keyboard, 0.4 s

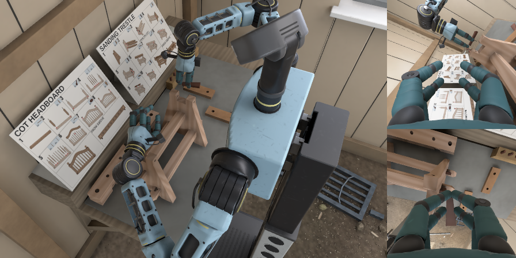R -35 901 913, -5 100 1, 20 0 98, 0, tips 19 -7 130, 19 7 130, -19 12 131, -19 -17 131. L -146 825 685, 19 5 98, 39 91 -12, 30, tips 19 23 131, 19 -23 131, -19 -23 131, -19 23 131. Base. Camera 1201, 0 80 60, 100 0 0

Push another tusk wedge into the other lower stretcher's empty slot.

R> a51 r32 s72 q4 l1 L> d66 f29 w36 i4 q5 j13 x1
